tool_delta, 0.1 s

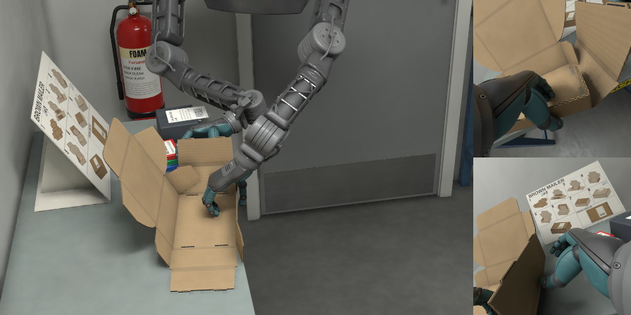R -164 1008 1708, -30 52 -80, -95 -12 28, 58, tips 15 11 124, 21 83 126, 4 83 125, -12 84 122. L -80 1059 1571, 4 99 11, 98 -6 17, 49, tips 15 -12 124, 22 -77 125, 5 -75 123, -12 -79 121. Base. Camera 1897, -3 51 86, 100 5 0

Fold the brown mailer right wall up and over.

R499500499500500500500t501501500i500500500m500500500r500500500 L501506516496500499509t500500500i498493501m498487503r499497501 B500500500
